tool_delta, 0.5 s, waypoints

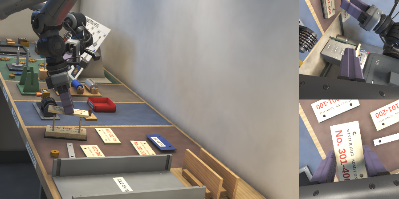R -193 477 1417, 36 93 1, 15 -4 -99, 55. L -259 390 1615, -18 34 -92, -7 -94 -34, 0. Base. Camera 577, 4 28 96, 99 -15 0

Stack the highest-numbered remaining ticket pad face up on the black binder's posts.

R497500506500501500490 L500500500 B500500500
